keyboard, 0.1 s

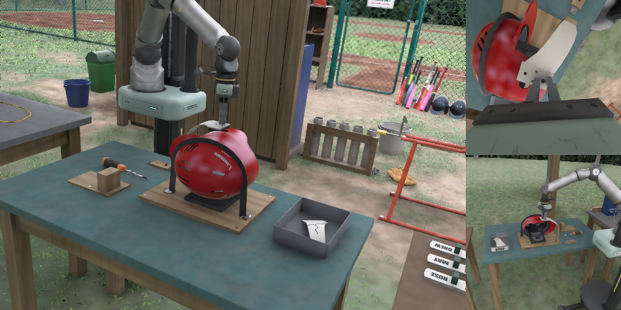R -1 403 1326, 0 100 0, 1 0 100, 15. Base. Camera 656, 3 37 93, 100 -8 0

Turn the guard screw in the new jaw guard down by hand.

> q12
